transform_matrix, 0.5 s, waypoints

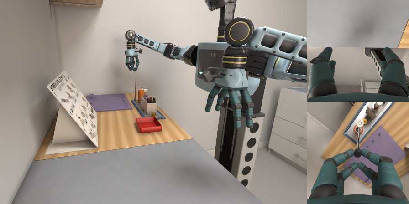R 368 -545 246, -5 7 -100, 76 64 0, 12, tips 19 -14 130, 19 14 131, -19 6 130, -19 -7 131. L 285 359 220, 0 0 -100, 0 -100 0, 112, tips 19 66 131, 19 -66 131, -19 -66 131, -19 66 131. Base. Camera 641 776 406, -30 -91 -29, -95 30 2
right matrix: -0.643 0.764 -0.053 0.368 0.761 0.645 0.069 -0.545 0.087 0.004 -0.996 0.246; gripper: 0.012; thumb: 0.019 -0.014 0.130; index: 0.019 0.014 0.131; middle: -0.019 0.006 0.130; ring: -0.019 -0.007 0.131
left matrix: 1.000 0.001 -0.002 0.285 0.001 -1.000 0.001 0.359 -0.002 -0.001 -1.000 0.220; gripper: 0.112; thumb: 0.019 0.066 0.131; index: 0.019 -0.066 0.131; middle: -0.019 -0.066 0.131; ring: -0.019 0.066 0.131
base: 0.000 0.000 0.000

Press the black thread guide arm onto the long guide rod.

right matrix: -0.643 0.764 -0.053 0.368 0.761 0.645 0.069 -0.545 0.087 0.004 -0.996 0.240; gripper: 0.000; thumb: 0.019 -0.010 0.129; index: 0.019 0.007 0.128; middle: -0.019 0.000 0.128; ring: -0.019 -0.001 0.128
left matrix: 1.000 0.001 -0.002 0.285 0.001 -1.000 0.000 0.359 -0.002 0.000 -1.000 0.220
